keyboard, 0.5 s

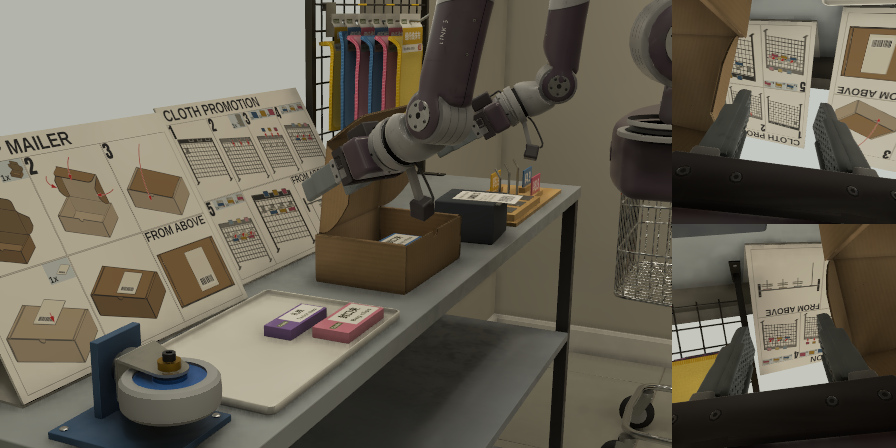R 190 239 1616, -86 50 11, -13 -1 -99, 60. L -6 239 1236, -58 50 64, -74 0 -67, 60. Base. Camera 415, 0 23 97, 100 0 0

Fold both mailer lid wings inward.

R> a31 r2 w6 L> a13 f1 w23
